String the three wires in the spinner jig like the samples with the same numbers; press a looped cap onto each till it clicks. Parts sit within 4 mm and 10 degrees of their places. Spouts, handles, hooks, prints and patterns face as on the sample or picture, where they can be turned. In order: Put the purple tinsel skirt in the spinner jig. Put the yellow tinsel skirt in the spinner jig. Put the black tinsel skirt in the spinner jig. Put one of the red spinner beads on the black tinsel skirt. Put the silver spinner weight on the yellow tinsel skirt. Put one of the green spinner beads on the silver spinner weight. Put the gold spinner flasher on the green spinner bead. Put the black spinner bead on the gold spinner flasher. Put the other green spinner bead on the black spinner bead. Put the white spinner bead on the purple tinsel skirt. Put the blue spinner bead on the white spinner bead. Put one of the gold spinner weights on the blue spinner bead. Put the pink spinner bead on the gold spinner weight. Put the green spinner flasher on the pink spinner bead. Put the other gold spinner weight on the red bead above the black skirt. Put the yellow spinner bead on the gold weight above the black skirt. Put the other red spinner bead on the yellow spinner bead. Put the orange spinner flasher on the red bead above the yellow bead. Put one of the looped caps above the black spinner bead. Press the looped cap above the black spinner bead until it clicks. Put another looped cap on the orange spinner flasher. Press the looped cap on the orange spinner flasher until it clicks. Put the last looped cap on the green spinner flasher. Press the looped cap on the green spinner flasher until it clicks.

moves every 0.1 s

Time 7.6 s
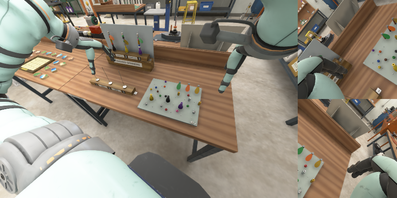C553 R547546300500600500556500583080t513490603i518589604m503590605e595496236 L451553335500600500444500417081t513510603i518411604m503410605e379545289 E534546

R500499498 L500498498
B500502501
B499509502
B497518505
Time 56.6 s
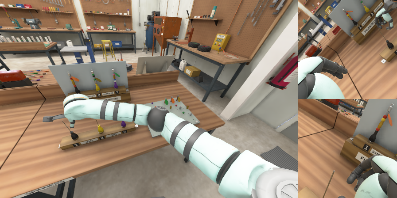C539 R415600323465592482453500588014t514520591i514558592m506537560e514572308 L386558248501600500534500406081t513510603i518411604m503410605e381550163 E480532

R531460508500503500500m500500503e523483519
R541473509500504500500
R548486509499505500500m500500501
R551494509499506500500
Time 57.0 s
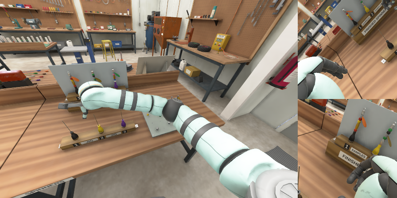C539 R433590327463592484460499592014t514520591i514558592m506537562e529569317 L386558248501600500534500406081t513510603i518411604m503410605e381550163 E480532

R552498509500506500500
R552500508499507500500
R552500508499507499500
R552501508499506499500
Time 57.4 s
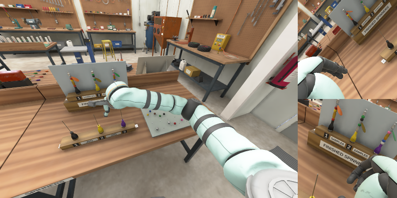C539 R455590331462592488469499595014t514520591i514558592m506537562e549571321 L386558248501600500534500406081t513510603i518411604m503410605e381550163 E480532

R552503508500506500500
R552507509500507500500
R551511509499507500500
R550514509499506500500
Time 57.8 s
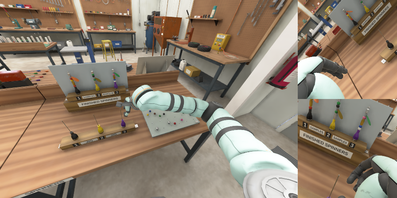C539 R477593336460591492479499598014t514520591i514558592m506537562e570573319 L386558248501600500534500406081t513510603i518411604m503410605e381550163 E480532

R549518509499507499500
R548520509500507499500
R547521509500506500500
R547520509500506500500
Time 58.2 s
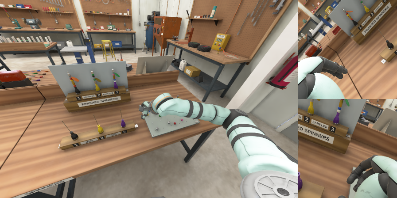C539 R498603340459591496488499599014t514520591i514558592m506537562e590575312 L386558248501600500534500406081t513510603i518411604m503410605e381550163 E480532

R547520509500507500500
R547520508500507500500
R546520508500507500500
R546519509500507500500
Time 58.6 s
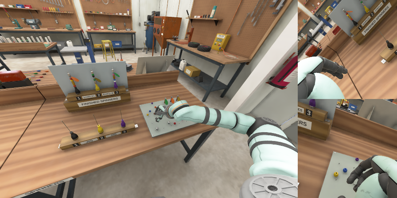C539 R518612344458591500499500600014t514520591i514558592m506537562e607573300 L386558248501600500534500406081t513510603i518411604m503410605e380550163 E480532

R546520509500506500500
R546520509500506500500
R547520509500507500500e521483478
R546520508500507500500
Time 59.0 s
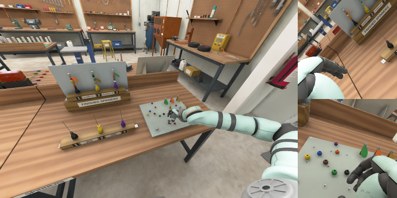C539 R539622349458591504509500600014t514520591i514558592m506537562e618567289 L386558249500600500534500406081t513510603i518411604m503410605e380550163 E480532

R543520508500506500500
R537518507500506500500
R530516505500505500500
R521511503500503500500
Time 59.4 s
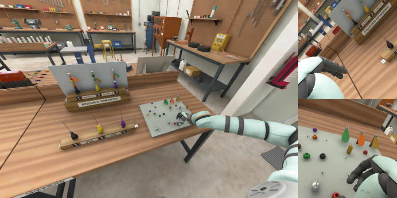C539 R553630352458591507516500599014t514520591i514558592m506537562e622563283 L386558249500600500534500406081t513510603i518411604m503410605e380550163 E480532

R512506501500502500500
R505502500
hold
hold
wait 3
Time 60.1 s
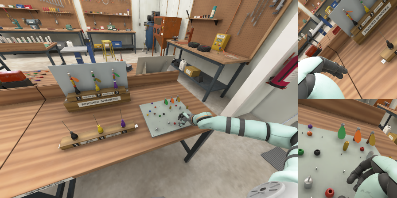C539 R556631352458591507517500598014t514520591i514558592m506537562e623563282 L386558249500600500534500406081t513510603i518411604m503410605e380550163 E480532

R499499500
hold
hold
hold
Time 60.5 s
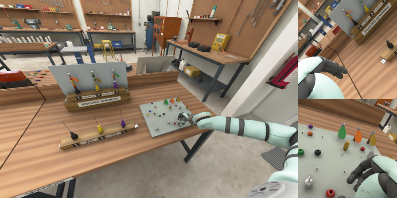C539 R555631353458591507517500598014t514520591i514558592m506537562e623564282 L386558249500600500534500406081t513510603i518411604m503410605e380550163 E480532

R496501500
R491504500
R490508501
R491512501
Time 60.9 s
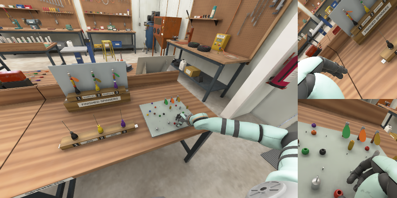C539 R552634353458591507517500598014t514520591i514558592m506537562e621569283 L386558249500600500534500406081t513510603i518411604m503410605e380550163 E480532

R494512500
R498509499
R500504499
hold
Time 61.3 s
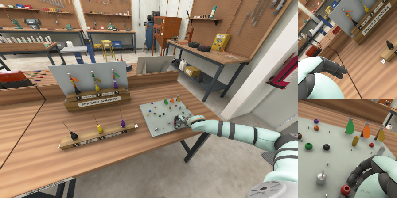C539 R550638353458591507517500598014t514520591i514558592m506537562e620573284 L386558249500600500534500406081t513510603i518411604m503410605e380550163 E480532

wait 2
Rt501505500i501495500
hold
Ri500495500
Ri500495500
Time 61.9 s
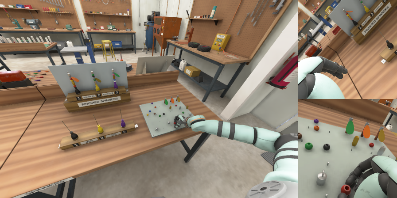C539 R550638353458591507517500598008t515525591i515554592m506537562e620573284 L386558249500600500534500406081t513510603i518411604m503410605e380550163 E480532

Ri500495500
Rt500502500i501495500
Rt499499500i500499500
Rt500501499i501498499m500500499
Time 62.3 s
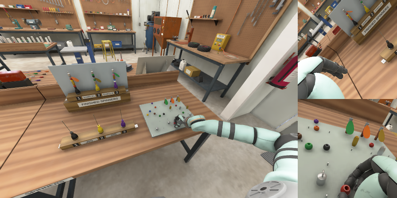C539 R550638353458591507517500598005t515525591i515550592m506537562e620573284 L386558249500600500534500406081t513510603i518411604m503410605e380550163 E480532

Ri500498498m500500497
Rt500504498i500497498
R501498499t500503499i500497499m500500497
Ri500498500m500500497
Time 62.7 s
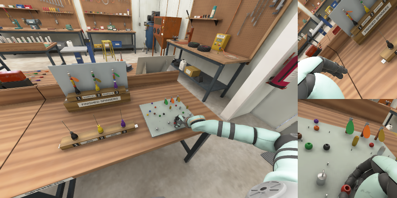C539 R551638353458591507517500598004t515526590i515549591m506537559e620573283 L386558249500600500534500406081t513510603i518411604m503410605e380550163 E480532

hold
hold
hold
hold
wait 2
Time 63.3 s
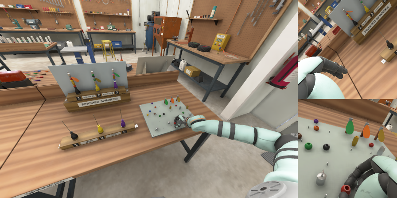C539 R551638353458591507517500598005t515526590i515549592m506537557e620573283 L386558249500600500534500406081t513510603i518411604m503410605e380550163 E480532

R500492500
R500485500
R499475499
R497467498
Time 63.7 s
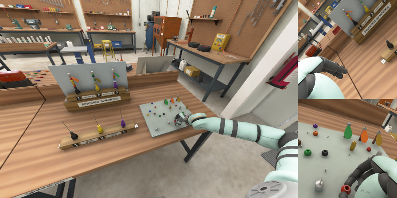C539 R550632353458591507517500598005t515526590i515549592m506537557e621569284 L386558249500600500534500406081t513510603i518411604m503410605e380550163 E480532

R486464496500498500500
R472464493500496500500
R462469491500495500500e490498517
R457474489500494500500
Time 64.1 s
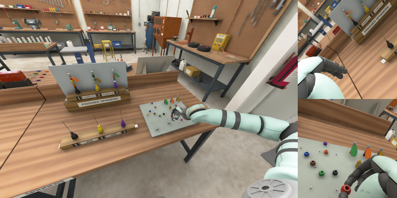C539 R539617351458591505513500599005t515526590i515549592m506537557e619564289 L386558249500600500534500406081t513510603i518411604m503410605e380550163 E480532

R455475489500493500500
R456475489500493501500
R456475489500493501500t501503500i501496498
R456475489500494500500
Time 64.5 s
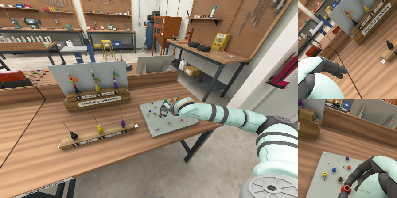C540 R519607346458591501502500600004t515526590i515549592m506537557e609569299 L386558248500600500534500406081t513510603i518411604m503410605e380550163 E480532

R455476489500494500500i501496498
R455476489500493501500m500500499
R456476489500493501500
R456476489500494501500
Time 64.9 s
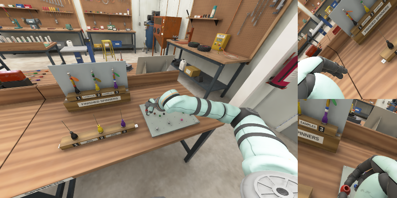C540 R499596341458591497493500600004t515526591i516549592m506537556e593571311 L386558248500600500534500406081t513510603i518411604m503410605e381550163 E480532

R455477489500494501500
R455479488500493500500
R454484488500493500500
R452490488500494501500
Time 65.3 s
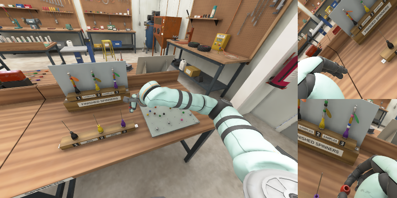C540 R479588336459591493483500598004t515526591i516549592m506537556e573568320 L386558248500600500534500406081t513510603i518411604m503410605e381550163 E480532

R451495488500494501500
R451498488500494501500
R452500488500494501500
R452501488500494501500
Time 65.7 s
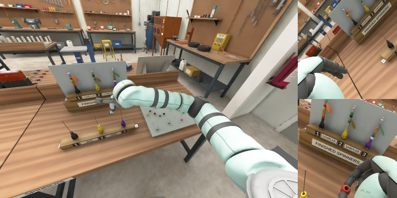C540 R456587331460591488474501596004t515526591i516549592m506537556e552569322 L386558248500600500534500406081t513510603i518411604m503410605e381550163 E480532

R452500488500494501500
R452500489501494501500
R452501489501494501500
R452501489500494501500
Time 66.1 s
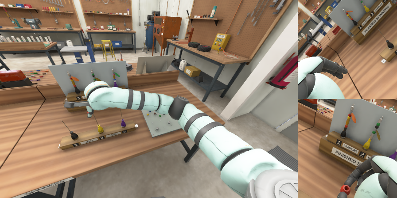C540 R434588325461591485465501593004t515526591i516549592m506537556e532568318 L386558248500600500534500406081t513510603i518411604m503410605e381550163 E480532

R452500489500494502500
R454500489500494502500
R461502491501495501500
R469504493501496501500
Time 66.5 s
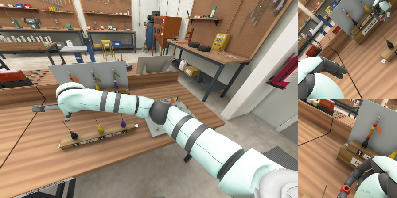C539 R414589321463591481456501590004t515526591i516549592m506537556e514565310 L386558248500600500534500406081t513510603i518411604m503410605e381550163 E480532

R480505495500497502500
R490505498
R497503500i500497499
hold
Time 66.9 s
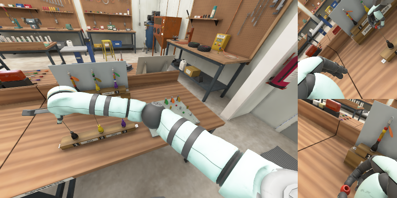C539 R407592319462590480454500589004t515526591i515549592m506537556e509565306 L386558248500600500534500406081t513510603i518411604m503410605e381550163 E480532

R502499500m500500501
hold
R502498500500499500500
hold
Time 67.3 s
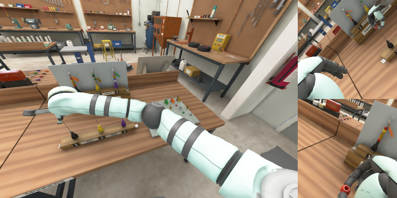C539 R407592319462590480453500588004t515526591i515549592m506537557e509565306 L386558248501600500534500406081t513510603i518411604m503410605e381550163 E480532

R502500500
R502504500
R502506500
R502505499
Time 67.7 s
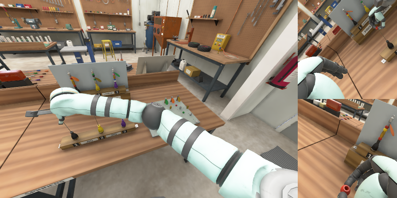C539 R407594320462590480453500588004t515526591i515549592m506537557e510567306 L386558248501600500534500406081t513510603i518411604m503410605e381550163 E480532

R502508499
R502513499
R502520499
R502527499
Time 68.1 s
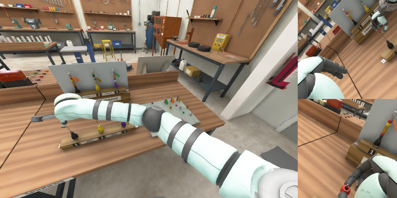C539 R408601319462590480453500588004t515526591i515549592m506537557e510570306 L386558248501600500534500406081t513510603i518411604m503410605e381550163 E480532

R501531499
R501531500e499512494
R502525499
R502517499
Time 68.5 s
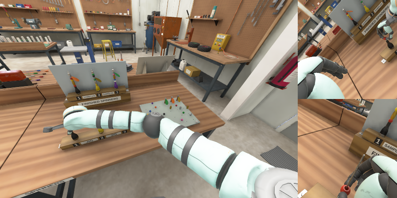C539 R408615320462590480453500588004t515526591i515549592m506537557e511576304 L386558248501600500534500406081t513510603i518411604m503410605e381550163 E480532

R502509499
hold
hold
hold
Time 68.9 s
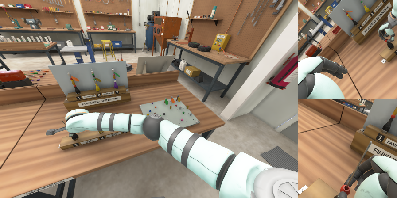C539 R408617319462590480453500588004t515526591i515549592m506537557e511578303 L386558248501600500534500406081t513510603i518411604m503410605e381550163 E480532

hold
hold
R503497500
hold
hold
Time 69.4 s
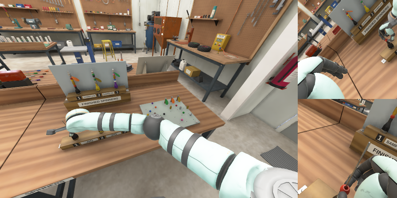C539 R408617320463590480453500588004t516526591i515549592m506537557e511578303 L386558248501600500534500406081t513510603i518411604m503410605e381550163 E480532

hold
Rt500501499i500498499
R502497499t500499500i500499500
R502496499i500501500
R502495500t500498500i500502500
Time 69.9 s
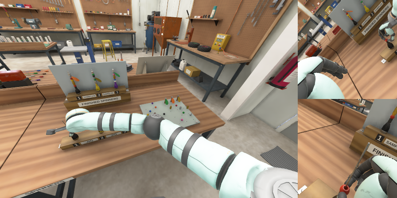C539 R408617320463590480453500588006t516525591i515550593m506537557e511578303 L386558248501600500534500406081t513510603i518411604m503410605e381550163 E480532

R504492500t500498500i500502499
R506487501t500497500i500503500
R509477503t499495500i499508499m500500502
R512466505t499497499i499506499m500500504
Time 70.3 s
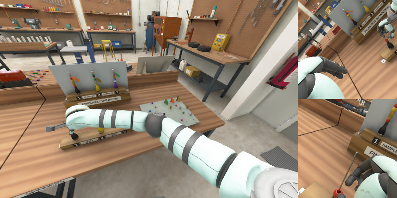C539 R410611321462590480453500588011t515521591i515554592m506537557e513576306 L386558248501600500534500406081t513510603i518411604m503410605e381550163 E480532

R517458507500501500500m500500504
R522455510t499501500m500500503e516479517
R531461513500502500500
R541471516500504500500
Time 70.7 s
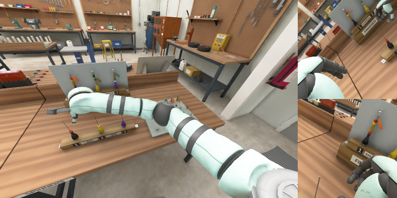C539 R420593325462590481455500589014t514520591i514558591m506537561e521569313 L386558248501600500534500406081t513510603i518411604m503410605e381550163 E480532

R547485519499506500500m500500501
R550494520500507500500
R552498520500508499500
R552500520499508499500
